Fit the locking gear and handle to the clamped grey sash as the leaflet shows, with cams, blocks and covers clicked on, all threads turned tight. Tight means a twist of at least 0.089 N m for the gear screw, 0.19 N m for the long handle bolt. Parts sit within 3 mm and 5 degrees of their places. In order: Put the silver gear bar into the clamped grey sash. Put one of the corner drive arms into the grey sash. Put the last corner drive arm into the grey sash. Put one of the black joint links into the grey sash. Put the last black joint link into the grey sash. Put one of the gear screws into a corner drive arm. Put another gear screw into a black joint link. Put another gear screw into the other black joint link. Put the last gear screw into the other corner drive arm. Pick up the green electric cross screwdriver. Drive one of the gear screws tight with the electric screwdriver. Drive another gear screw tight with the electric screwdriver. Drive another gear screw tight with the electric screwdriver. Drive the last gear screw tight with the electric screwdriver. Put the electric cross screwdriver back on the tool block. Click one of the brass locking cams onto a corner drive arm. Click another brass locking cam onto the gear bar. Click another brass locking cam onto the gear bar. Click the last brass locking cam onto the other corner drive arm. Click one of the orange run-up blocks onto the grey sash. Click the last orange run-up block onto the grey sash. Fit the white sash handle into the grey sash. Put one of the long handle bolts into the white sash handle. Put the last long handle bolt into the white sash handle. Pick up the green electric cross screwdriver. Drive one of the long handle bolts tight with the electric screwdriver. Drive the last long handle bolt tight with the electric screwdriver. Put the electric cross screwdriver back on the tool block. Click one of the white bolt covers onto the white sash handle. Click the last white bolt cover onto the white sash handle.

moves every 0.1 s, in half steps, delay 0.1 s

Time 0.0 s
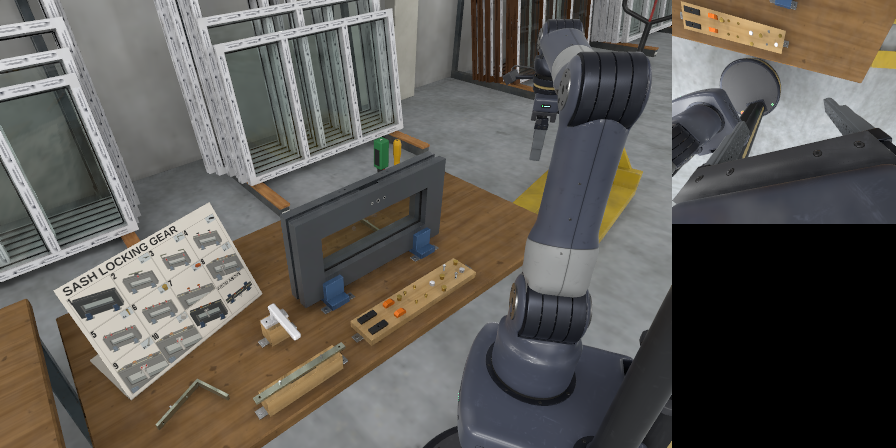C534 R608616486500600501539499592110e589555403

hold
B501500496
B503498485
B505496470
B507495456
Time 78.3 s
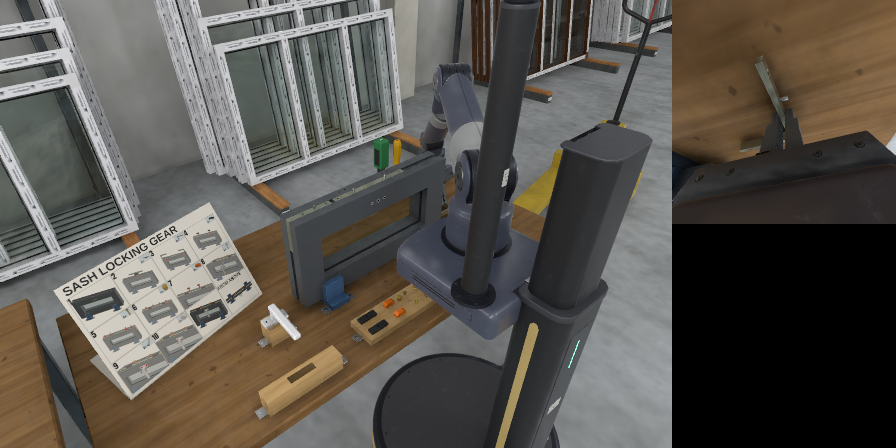C534 R583723594519595475580500560007e574600556

R502500499
hold
hold
R499500498500500500513
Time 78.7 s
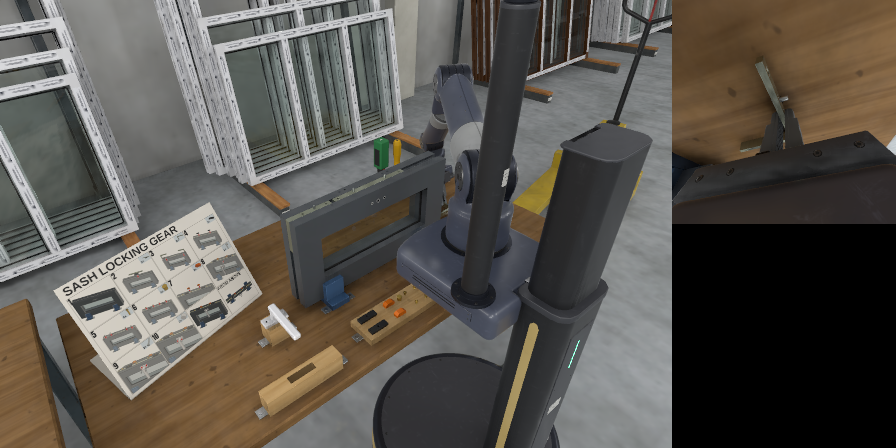C534 R583723594519595475580500560007e574600556

hold
hold
hold
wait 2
R495474504
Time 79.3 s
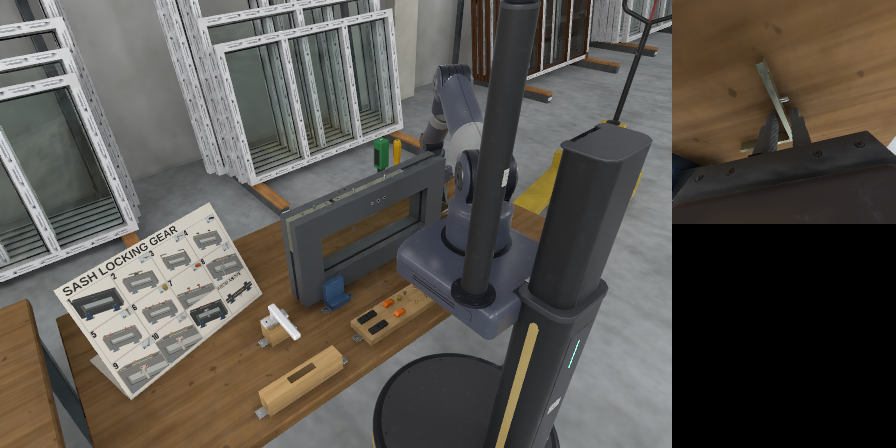C534 R583723594519595475580500560020e574600556

R491452510501498502500
R493458509501490508500
R497476503501482513500
R499482503503476518500
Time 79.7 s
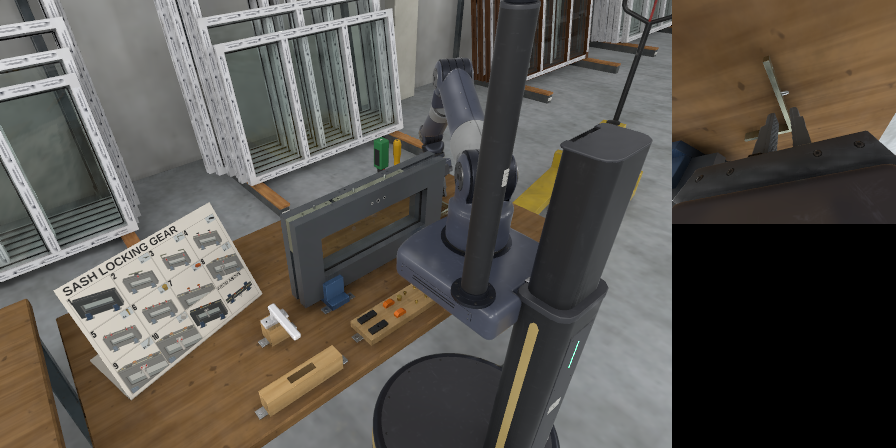C534 R582716596516596476577503564020e574594554

R503482501503474520500
R507480502504474522500
R506480500504472522509
R508482499504472522500
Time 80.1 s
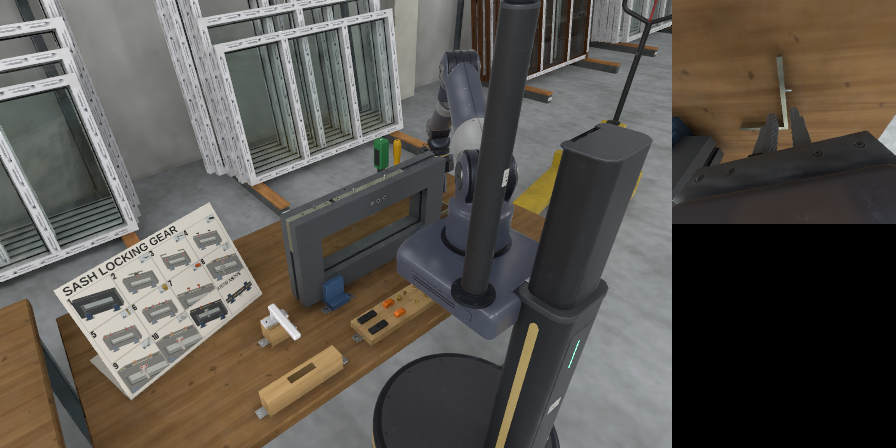C534 R583712597505598481561512578020e579589552

R509484496503472520500
R511484496503472520500
R510486494502472523500
R512490491502472523500
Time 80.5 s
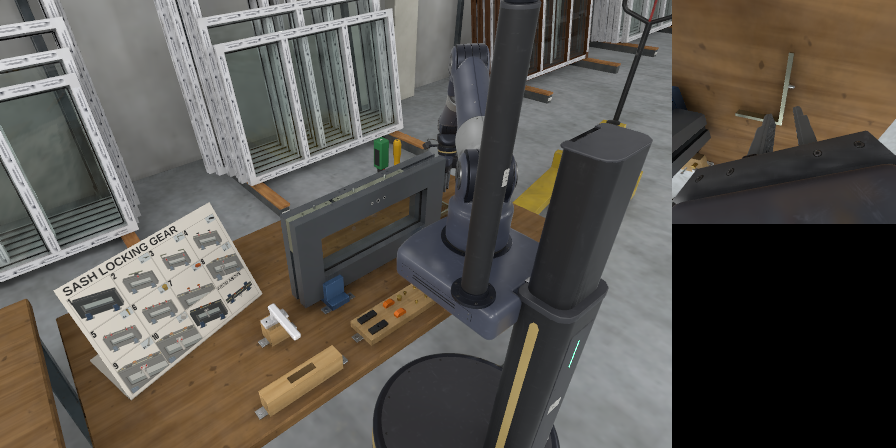C534 R585708597494598484540517590029e585586551

R513492491503472520500
R513494491503472520500
R513498491502472523500
R510500487502472523500
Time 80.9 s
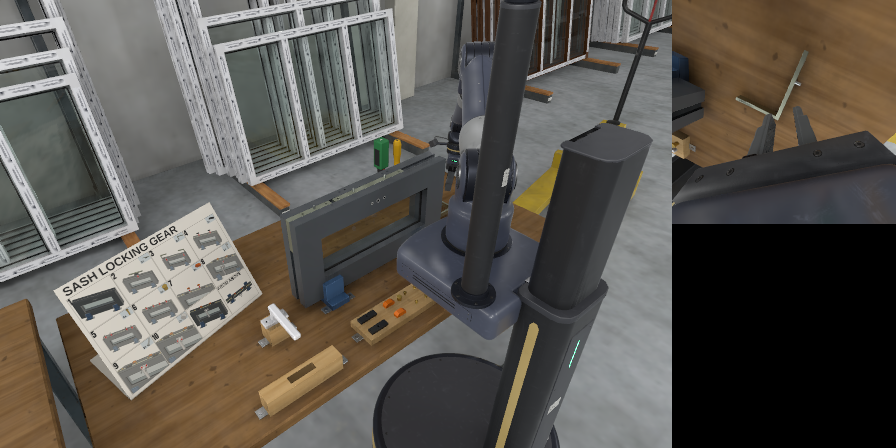C534 R588707595481597483517520596029e591586550

R509502486503472520500
R509504486503472520500
R508506486503472520500
R506506487503472520500
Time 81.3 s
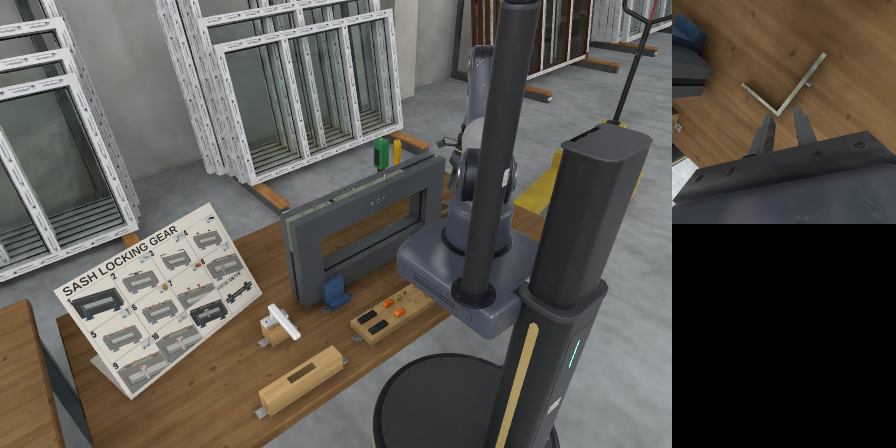C534 R590708592470593480492519598029e596589550

R504508483503474520500
R502510484504472522500
R501510485502472523500
R501510485502472521500
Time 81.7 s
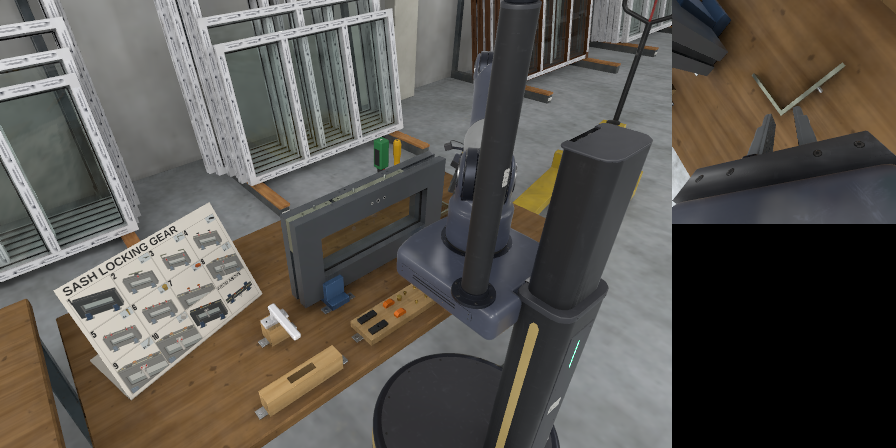C534 R591711589460588474469513594029e600594551

R499510485503472520500
R494510485503472520500
R492510486503474520500
R495506491502480516500
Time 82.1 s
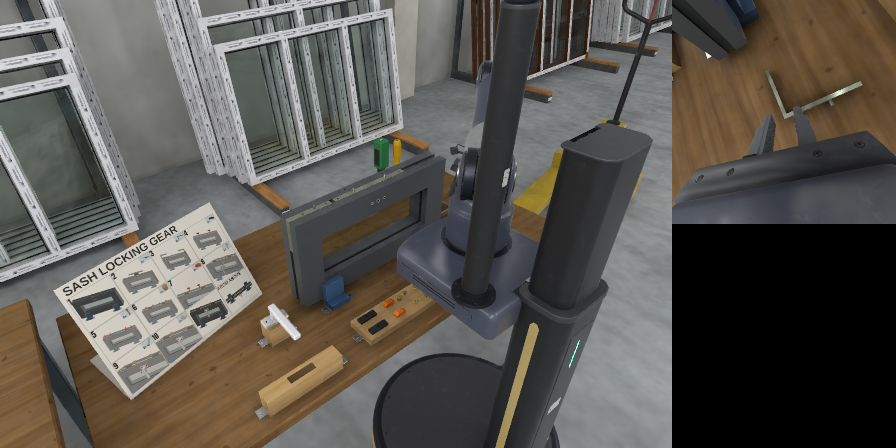C534 R590713586453582467448505585029e602601553

R497504493502486512500
R498502494
R499500496501498502500
hold
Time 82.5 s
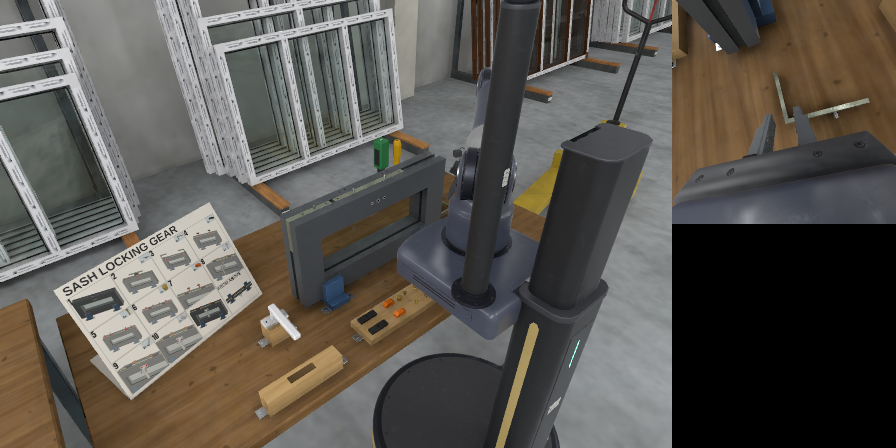C534 R589714585450579463440499580029e602603553

hold
R500498500
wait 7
R497500499
hold
hold
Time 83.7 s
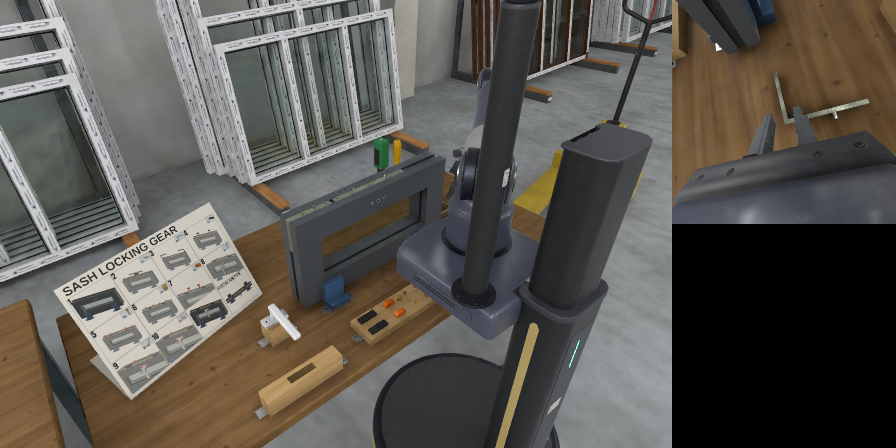C534 R589714585450579463440500580029e602603553

hold
R492514490500500500490
R483528485
R483528483
R486522486
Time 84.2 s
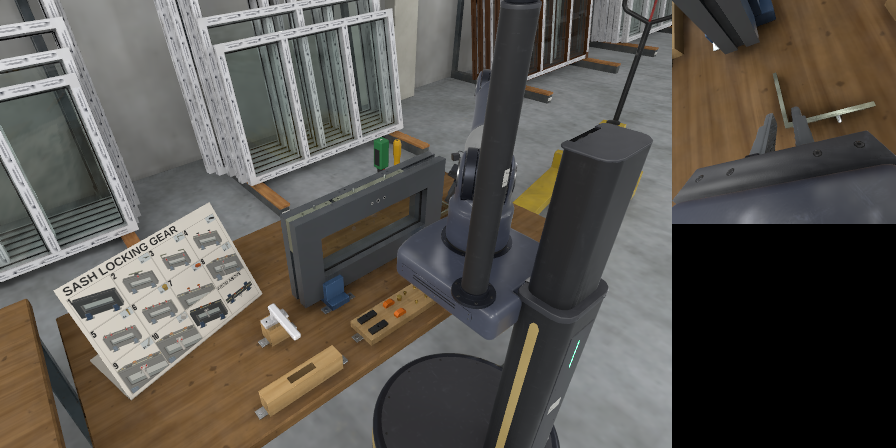C534 R587718583450579463440500580019e601605554

R489516489
R492512495
R494508496
R496504495
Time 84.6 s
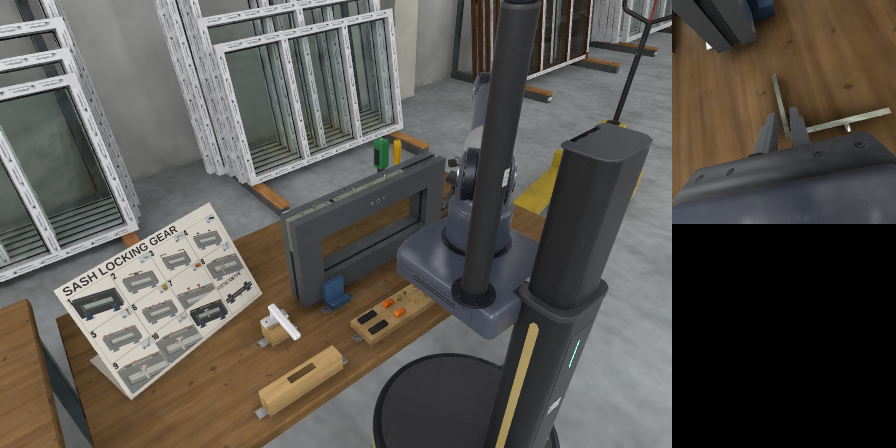C534 R585722581450579463440500580019e601607554

R497502497
R497502499
hold
hold
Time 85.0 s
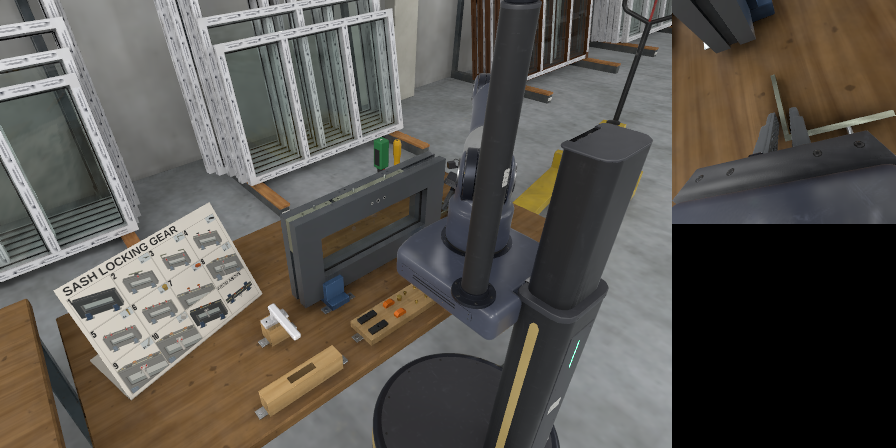C534 R584723581450579463440500580019e600607554

R499498498500500500481
hold
hold
hold
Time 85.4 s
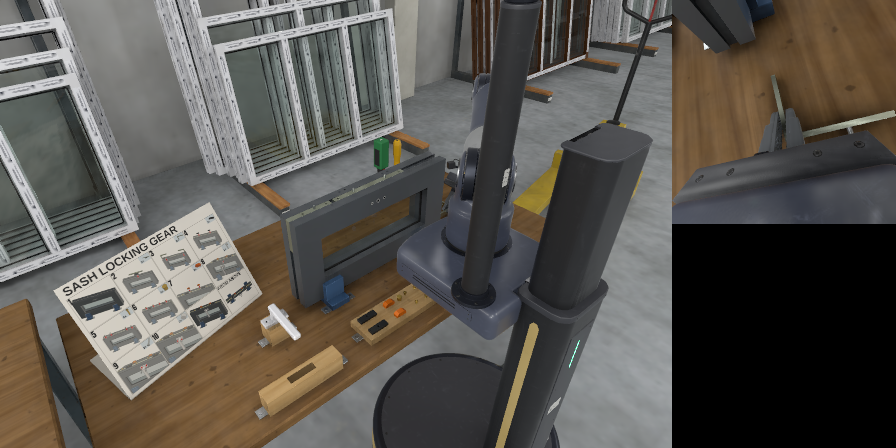C534 R584723581450579463440500580006e600607554

hold
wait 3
R501476497
R501452497501500497500
R499434498505494490500
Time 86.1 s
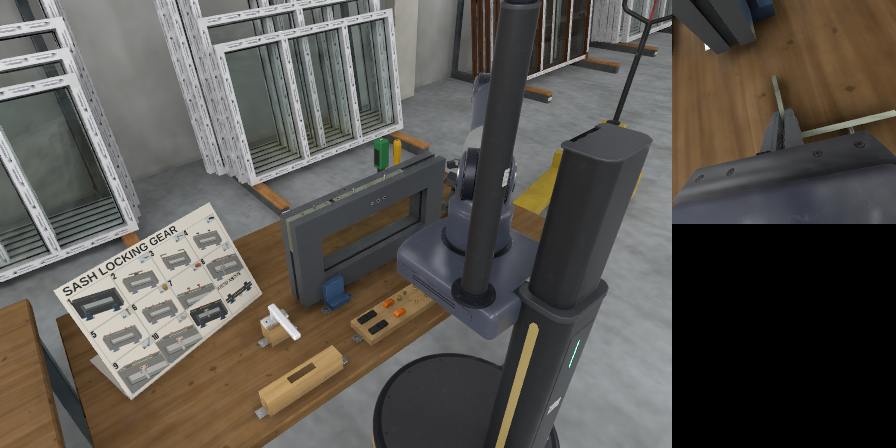C534 R584719581451579463440500580006e600602554

R499428496510486481500
R496424495514482475500
R493424492514480475500
R490424491517478476500
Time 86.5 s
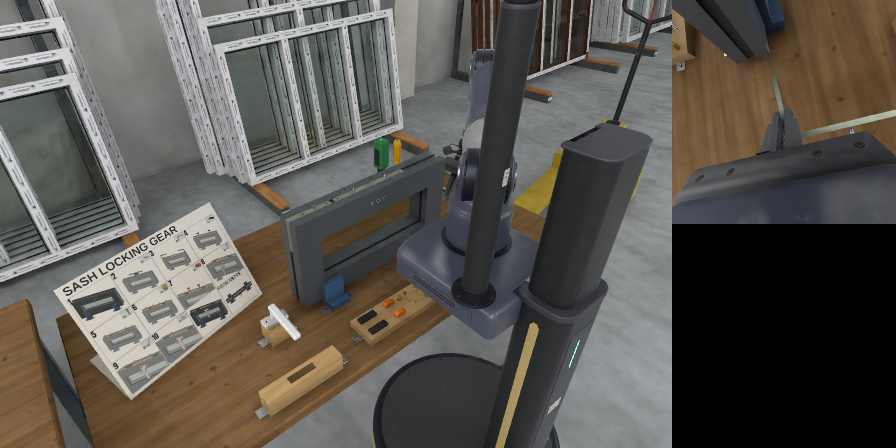C534 R584704581467588466432503574006e592582548

R490426491517478478500
R488432492517478478500
R488438492518478480500
R487440490520478479500
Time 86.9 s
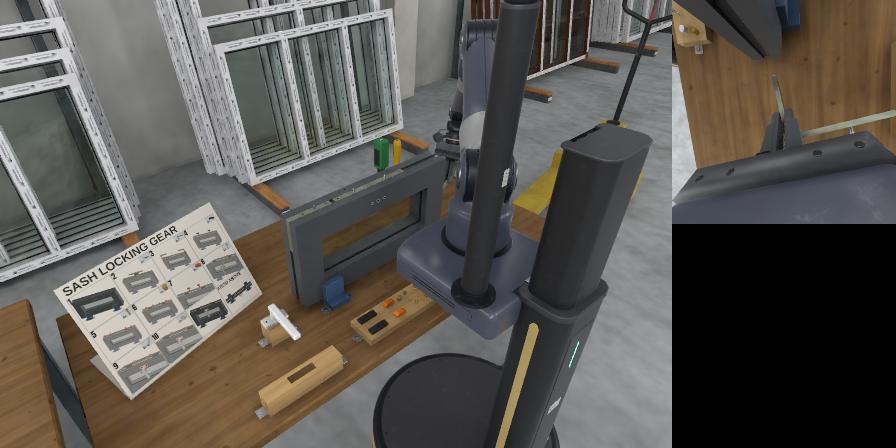C534 R581688579488596474422507562006e582565538

R489440489521478481500
R489442489521478483500
R489444489521478483500
R489446487522476485500
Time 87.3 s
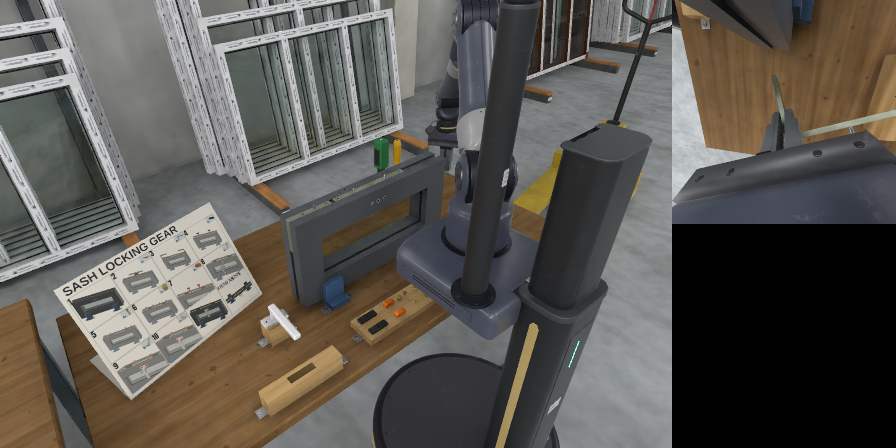C534 R579675577505599490413509549006e575552525

R490448485523476487500
R490452485523476487500
R491454487523476487500
R492456486522476490500
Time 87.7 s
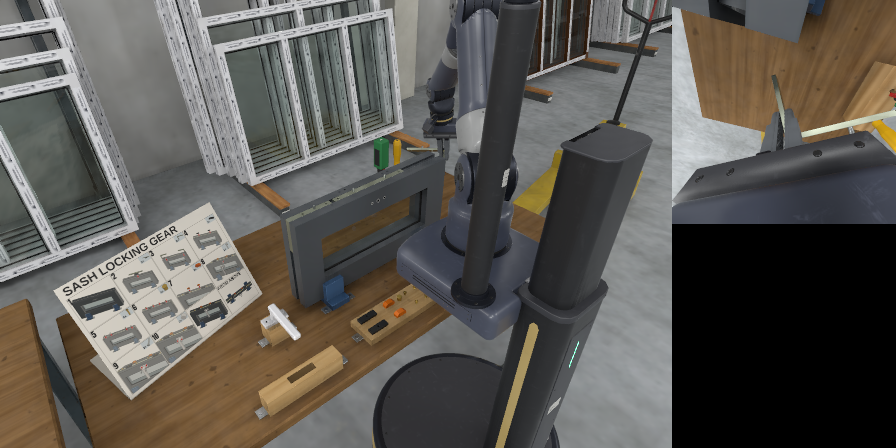C534 R576664574516598509407512534006e572542511

R492458484522476490500
R494460483524474491500
R494464483522474491500
R495466482523474493500
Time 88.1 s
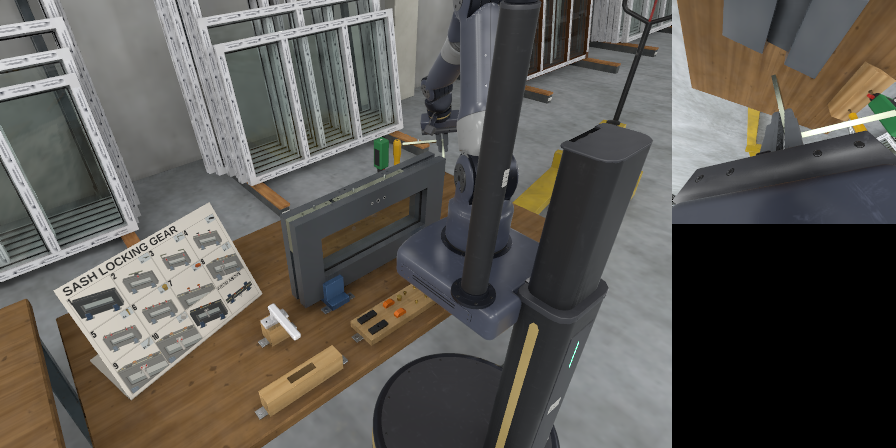C534 R574655571520593530403515517006e571536496

R495470481522474496500
R494472479522472496500
R496474478522472496500
R498480477521472498500
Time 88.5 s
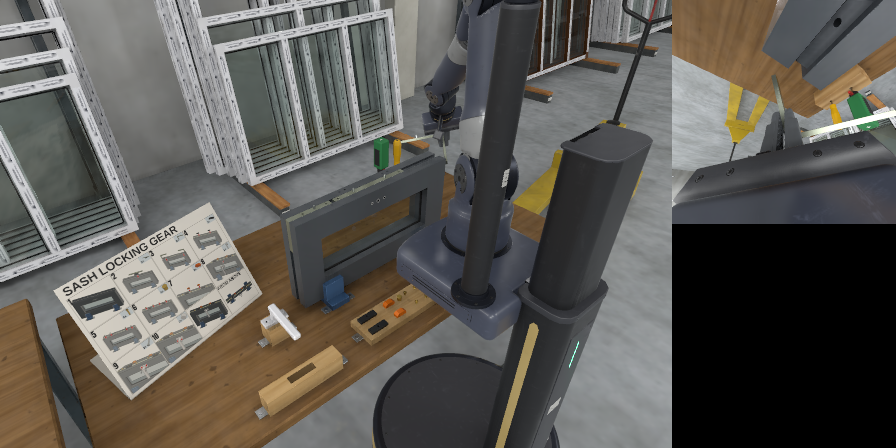C534 R573649567515586549402518499006e573533483

R499484475519470499500
R498490473516468502500
R500494472514468503500
R502498478512474504500
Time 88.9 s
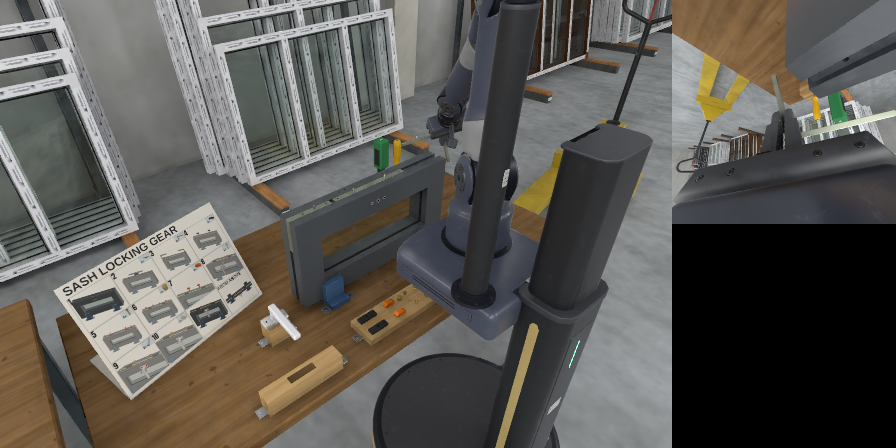C534 R572645561501578562404519479006e576531473

R500506478505476507500
R500510478499476509500
R500514477496474512500
R498518479494470513500
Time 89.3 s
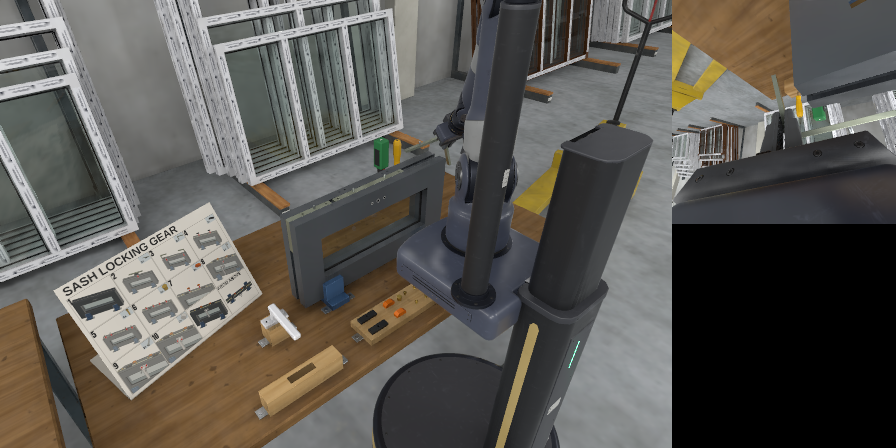C534 R572647556485576564409514462006e577531473

R497518486491468514500
R496518491489472515500
R499524492491482510500
R499528496496490506500
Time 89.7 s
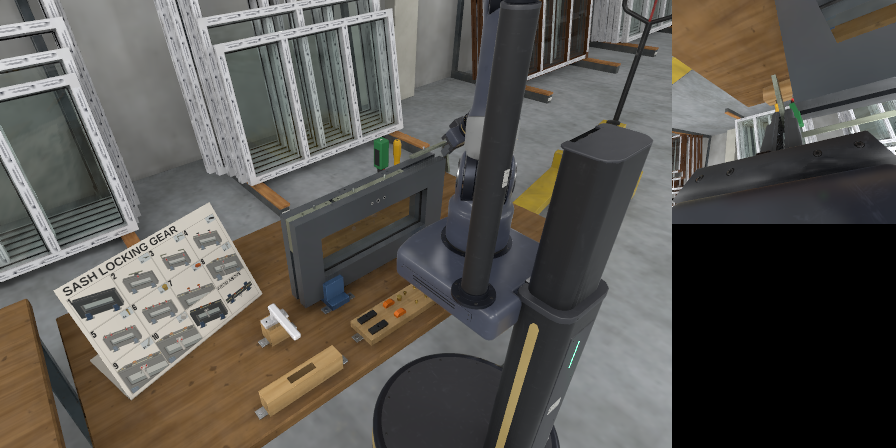C534 R572651552464577553418502443006e581533482

R499518498
R500506500
hold
hold
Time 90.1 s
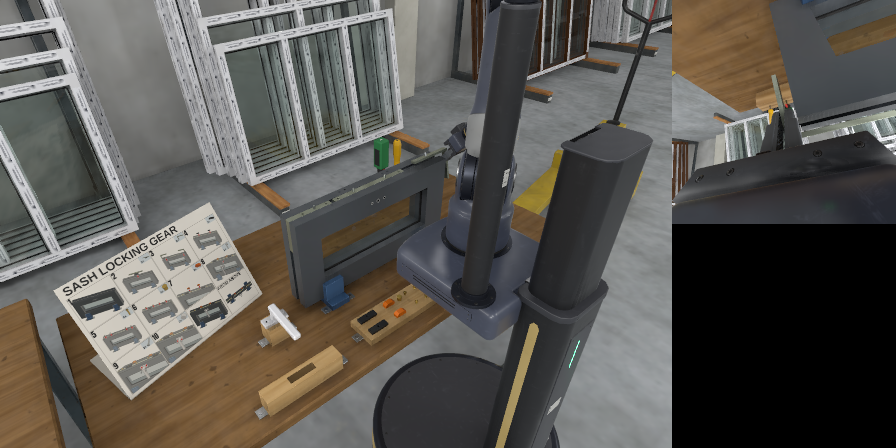C534 R572655552461577551420500440006e582533486

hold
hold
hold
R501500502
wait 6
R500506506500498500500
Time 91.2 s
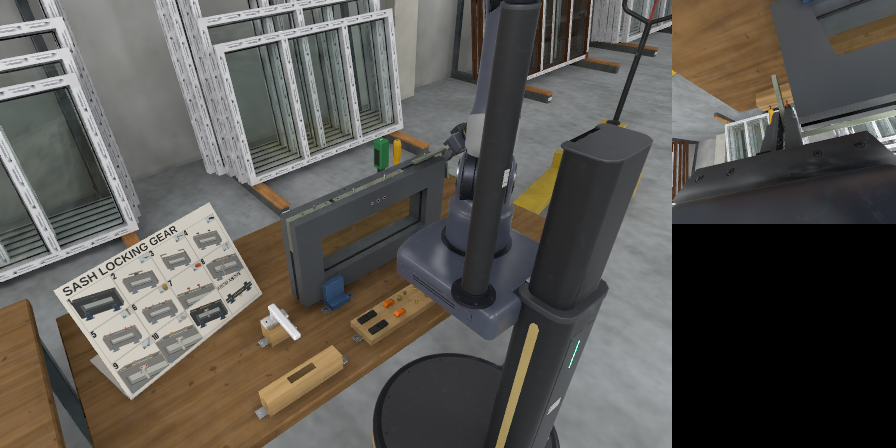C534 R572655552461577551420500440006e582534487

R498514511498496501500
R499514509
R500508504
R497504503
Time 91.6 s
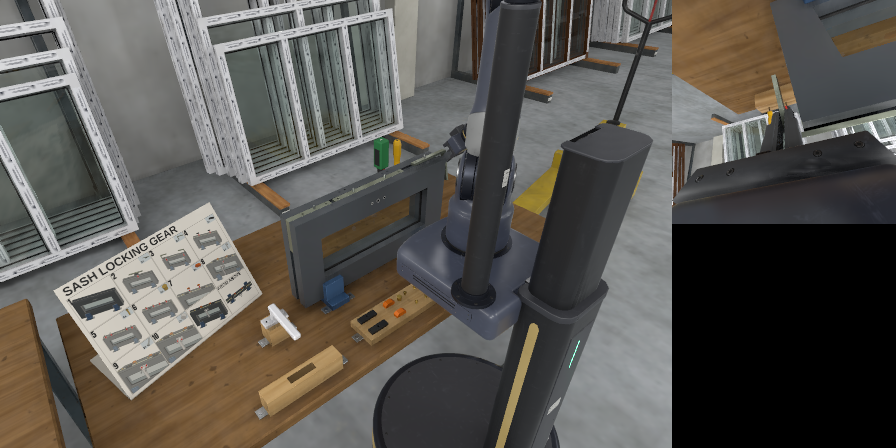C534 R571657554460577550421499439006e584535491

R494502507503500501500
R494502507510500509500
R493502505519500516500
R496504506521500515500
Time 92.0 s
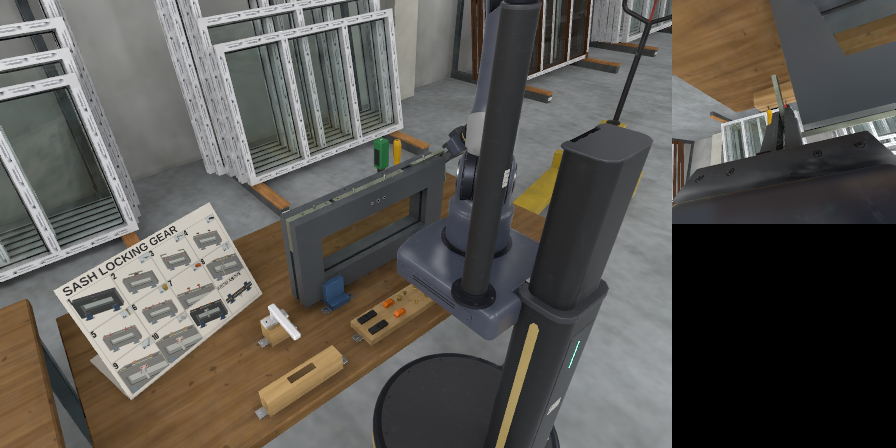C534 R570658555457572554421499439006e587537496

R496506506518500514500
R499506503
R500506500503500503500
R499504498
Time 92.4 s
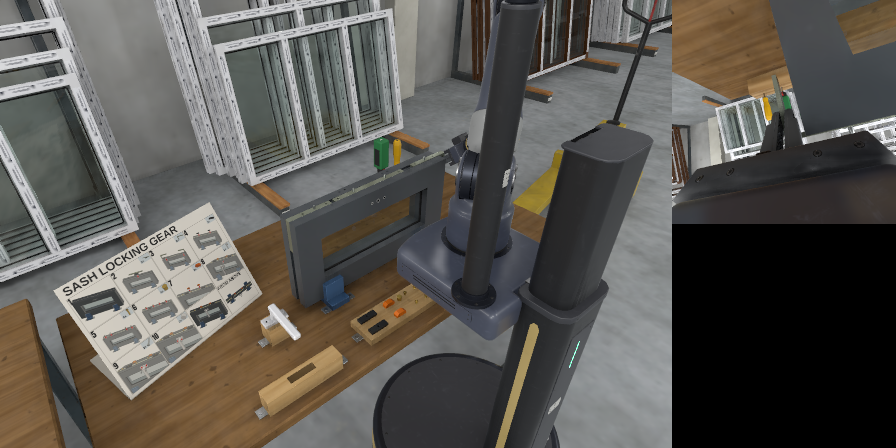C534 R570659556452562562421499439006e592540503

hold
hold
R502500499499500498500
R503500501499500498510
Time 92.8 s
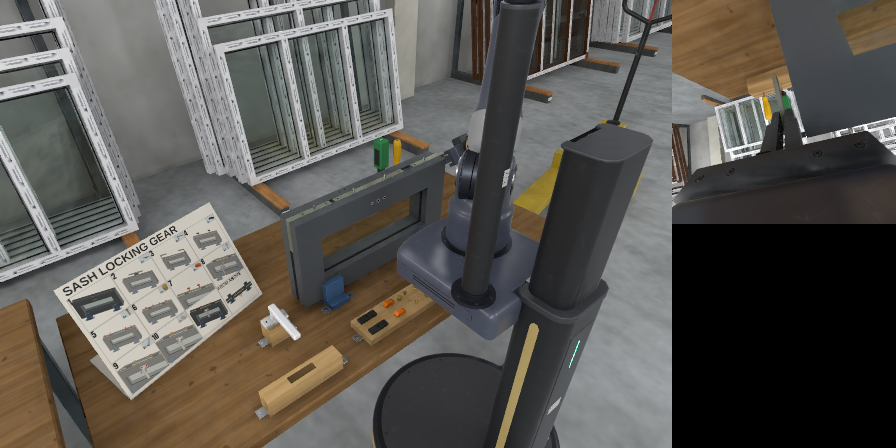C534 R570659556451562562421499439006e592540504

R503500501499500498507
hold
hold
hold
